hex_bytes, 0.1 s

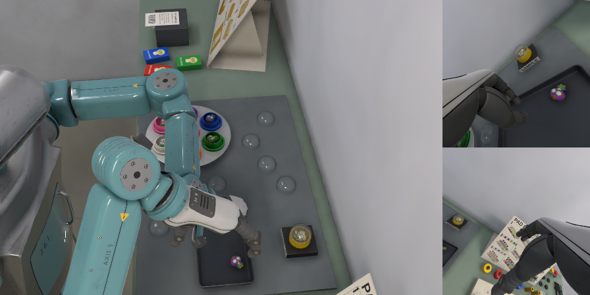R -14 666 393, 0 100 0, 100 0 -7, 96, tips 15 -12 123, 21 106 124, 4 106 125. L 14 987 623, -5 99 9, -91 -1 -41, 8, tips 15 -30 124, 15 -63 126, 6 -43 74. Base. Camera 1896, 0 75 66, 100 0 0

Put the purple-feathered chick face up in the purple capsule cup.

8008008008008008000008008008008008008008008008008DE82C7F37EB826734EA2800800800800800800800800800800800800
